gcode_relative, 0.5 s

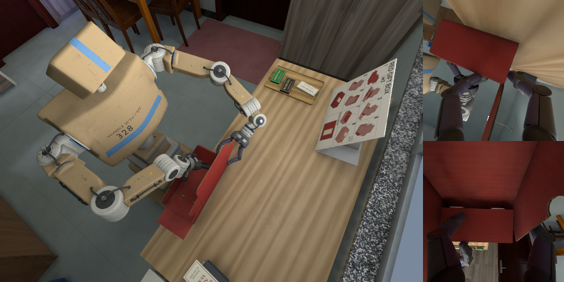R 388 52 49, -2 50 -86, -100 -4 0, 104, tips 0 -61 146, 0 60 147. L 479 111 73, -24 -90 -36, 91 -8 -40, 50, tips 0 34 145, 0 -32 146. Base. Camera 701 -179 962, -32 33 -89, 83 54 -10

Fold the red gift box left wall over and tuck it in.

T1 G91 G1 X-4.6 Y21.7 Z-16.2 A0.0 B0.0 C0.0 S103.5
T2 G91 G1 X0.0 Y0.0 Z0.0 A0.0 B0.0 C0.0 S34.2
